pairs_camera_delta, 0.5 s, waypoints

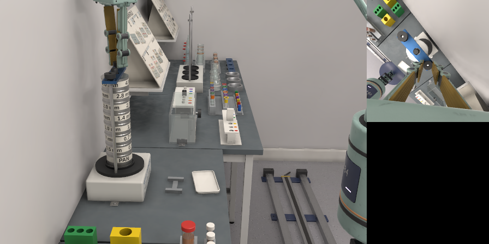R -195 -191 1286, 0 93 37, -64 -28 71, 31. Camera 703, 0 -93 -37

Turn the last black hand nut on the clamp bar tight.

rotation rx=+0.0 ry=+45.0 rz=+18.3 grip=-10
